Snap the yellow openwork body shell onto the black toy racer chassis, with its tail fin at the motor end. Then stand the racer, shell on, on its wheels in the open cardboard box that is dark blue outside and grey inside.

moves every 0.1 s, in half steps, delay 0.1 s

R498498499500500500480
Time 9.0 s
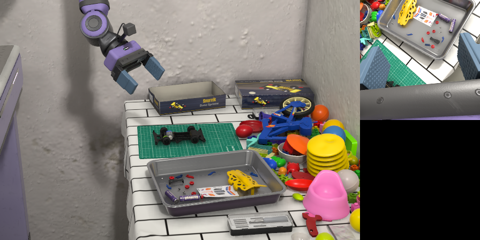C524 R477632605567556452438507422094e419521687

R501498498500504500500
R503500497500508500500
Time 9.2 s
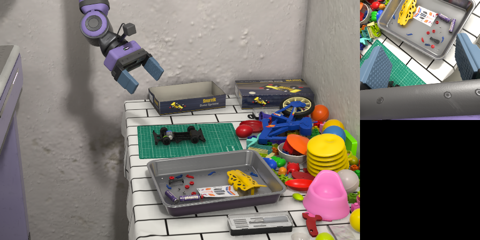C524 R477632605567556451437507422074e419522688

R506504494501518503500
R510508488501528503500
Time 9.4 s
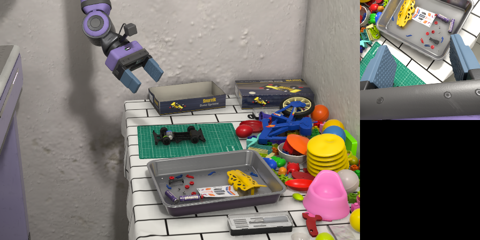C524 R478633604563557448433507426074e419523690

R517512484503538503500
R522514482505548504500
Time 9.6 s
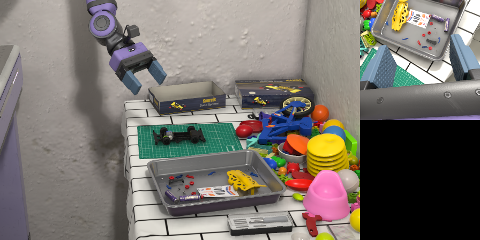C524 R480634602555558440423507437074e419528694

R524516482505554504500
R524518484505554504500
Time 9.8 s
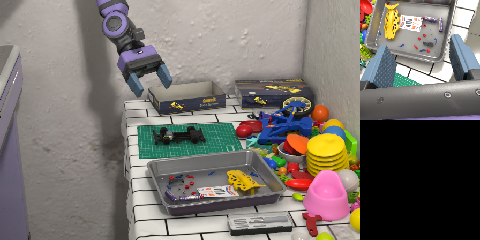C524 R483636600541560431412507454074e419539701

R523518486505554504500
R521516486505554504500e521634534
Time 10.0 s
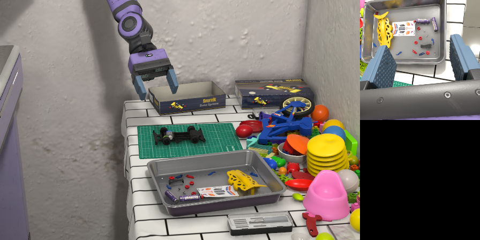C524 R486639598525562426404506473074e420553707

R522516484505556504500
R522516484506556502500
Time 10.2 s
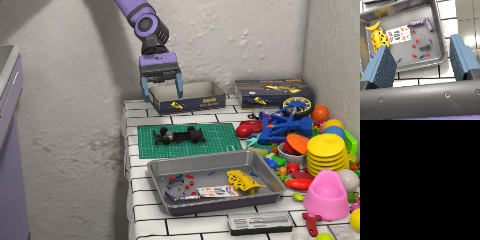C524 R488641597508564424400506494074e424567708

R522516484506556502500
R521518486506556500500e559560458
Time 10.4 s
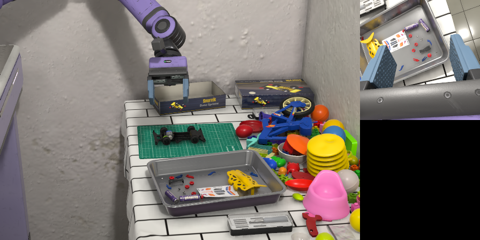C524 R491643595492566425401505515074e429574705

R521518486506554500500e560548447
R523516488506554500500e563534440
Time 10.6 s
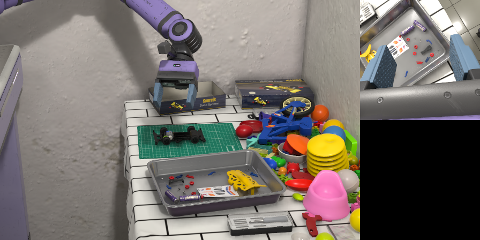C524 R494645594477567430407505535074e436580700

R524516489507554498500e563526432
R524516489507556498500e563520425
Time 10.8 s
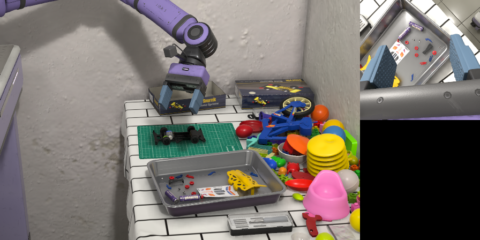C524 R497647593463569437416505554074e442583692

R524516489507556498500e560516420
R526516489505554497500e556514419
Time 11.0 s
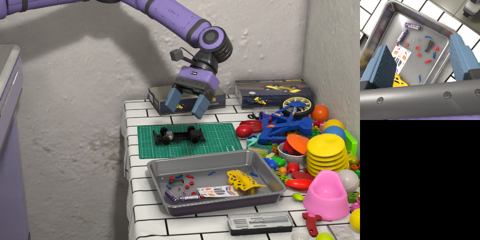C524 R501649592449571451433504574074e449585684

R526518489506554495500e551512415
R528516490506554495500e548508414
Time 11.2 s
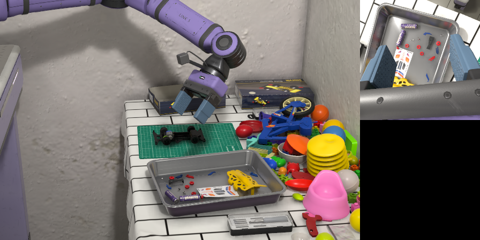C524 R503651591443572460446503584074e455587675

R528516492504556495500e544508413
R530518492504556493500e540508412
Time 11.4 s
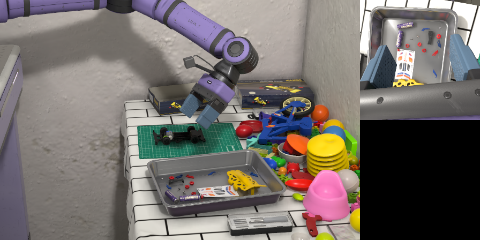C524 R506653590437573474465503594074e459588665

R530518492504554493500e533506414
R530518492504554493500e529500413
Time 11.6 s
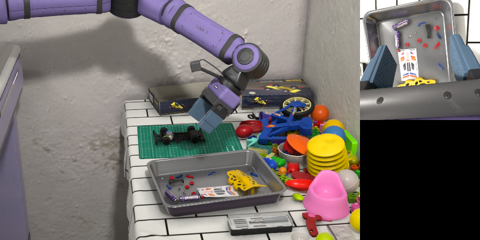C524 R510655589435575488485503599074e463588656

R530518492502556492500e526486410
R532520491500556492500e523472405
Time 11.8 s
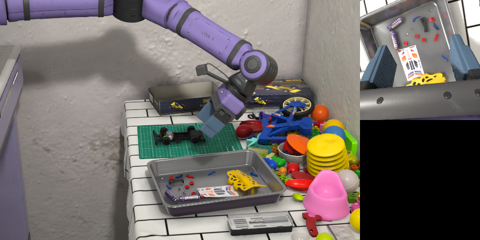C524 R513658588435576502506502600074e466587646

R533518494500554492500e517478411
R533518494500554492500e512492422
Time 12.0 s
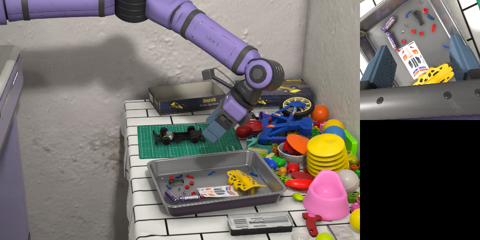C524 R517660587439578515526502596074e468585636

R533520494500556492500e509490425
R532520491498556493500e506494433
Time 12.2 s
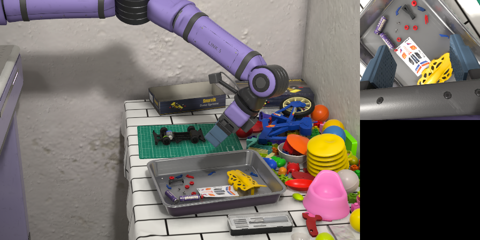C524 R521662587445579527546502589074e469584628

R534520492498554493500
R533524494498554493500
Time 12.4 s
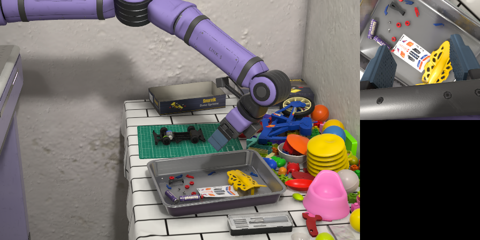C524 R525665586453580537564501577074e469584622

R532524491495556494500
R534526492495556494500
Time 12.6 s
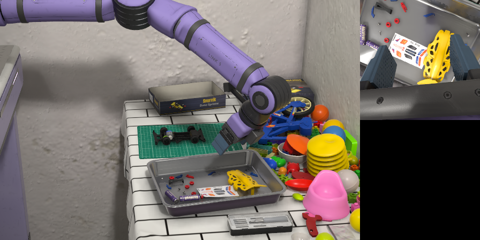C524 R529668585464582544579501562074e469585618

R537530488497548495500e501520471
R538538485497540495500
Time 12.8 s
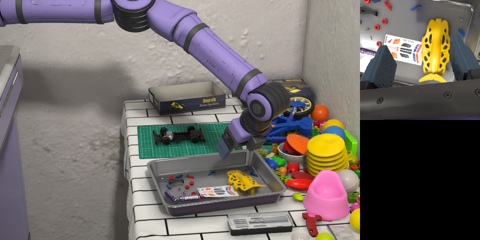C524 R533671583474583549589501546074e469586614

R533538487497528497500
R523528493
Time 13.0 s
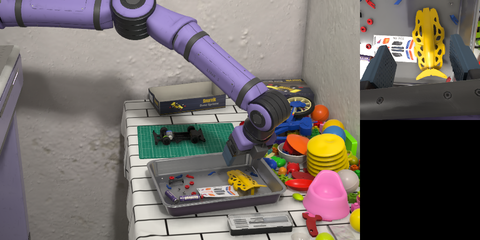C524 R537676582480584551594501535074e469590610

R512516495
hold
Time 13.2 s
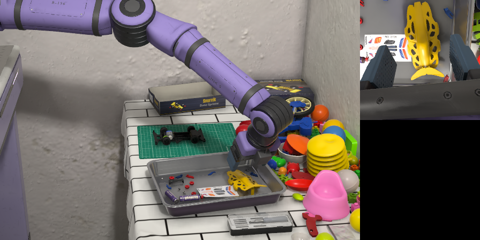C524 R539678581481584551594501535074e469593608

hold
hold
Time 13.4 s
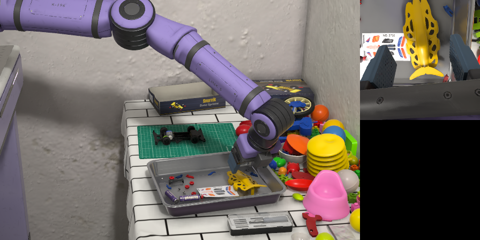C524 R539678581481584551594500535074e469593608

hold
R497496501
R497494501
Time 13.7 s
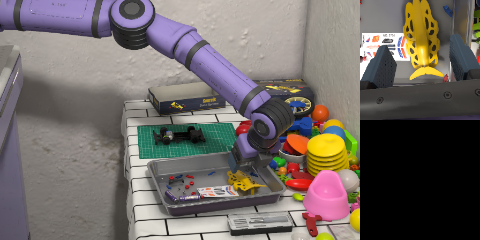C524 R539678581481584551594500535074e469593608

R497494501
hold
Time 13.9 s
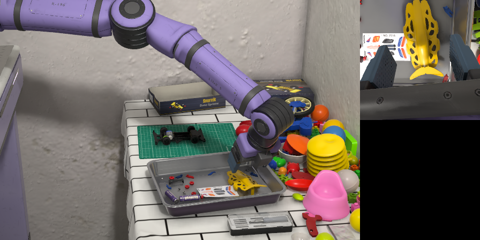C524 R539678581481584551594500535074e469593608

hold
hold
Re499490489
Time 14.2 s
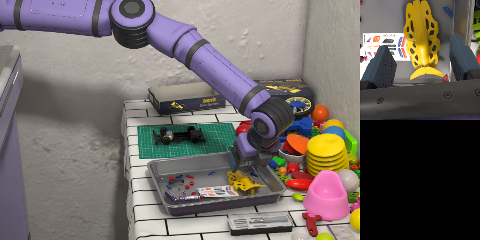C524 R539678581481584551594500535074e469593608

Re498478479
R498496499e498474472
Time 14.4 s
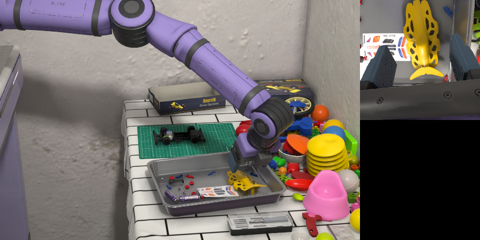C524 R539678581481584551594500535074e469590606

R498496499e497476470
Re497478470
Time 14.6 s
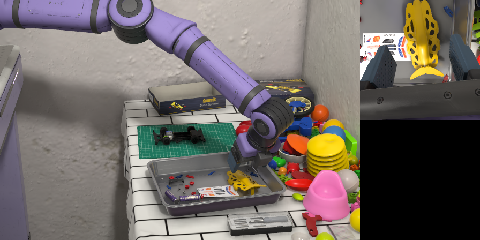C524 R539678581481584551594500535074e468588603

R498496499e495480469
Re496482467
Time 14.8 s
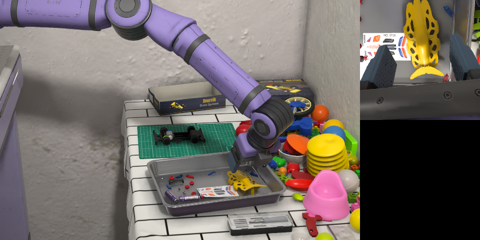C524 R539678581481584551594500535074e468585599

Re494484467
Re494486467
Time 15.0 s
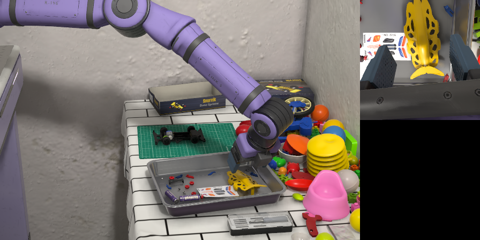C524 R539678581481584551594500535074e467583596

R498498499500502500500e493490469
Re495494482
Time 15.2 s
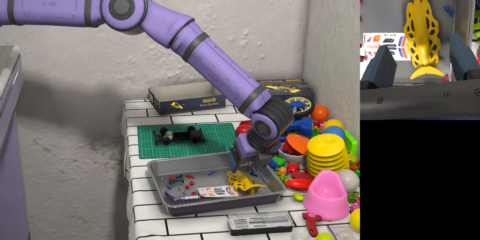C524 R539678581481584551594500534074e467582592

hold
hold
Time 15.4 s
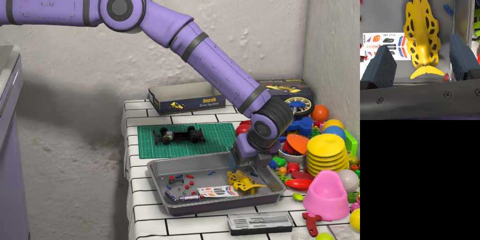C524 R539678581481584551594500534074e466581592

hold
R497498501
R495504503
